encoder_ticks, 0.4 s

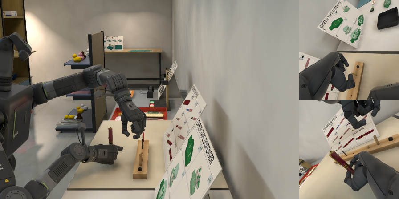R joints 51 42 -60 125 -160 35 -62, 471 26 50, 5 95 -29, 100 -6 -3, 2, tips 17 34 106, 19 58 107, 7 45 63, -10 43 56, -22 41 51. L joints 116 12 -94 80 91 -57 24, 564 -93 134, 0 -1 -100, -67 74 -1, 15, tips 17 -26 107, 17 -68 108, 6 -44 74, -10 -40 66, -22 -39 59. Torso joints 175. Base. Camera 672 -1421 582, -3 98 -22, 100 3 -1
2624,2521,1369,3468,228,2447,1344,2,17,34,106,19,58,107,7,45,63,-10,43,56,-22,41,51,3369,2182,979,2961,3087,1398,2326,15,17,-26,107,17,-68,108,6,-44,74,-10,-40,66,-22,-39,59,175,0,0,2048

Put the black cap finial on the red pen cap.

2621,2521,1367,3466,228,2447,1344,0,19,54,96,23,39,94,7,45,63,-11,42,56,-21,41,51,3310,2114,942,2886,3013,1441,2378,15,17,-26,107,17,-68,108,6,-44,73,-10,-40,66,-22,-40,59,175,0,0,2048
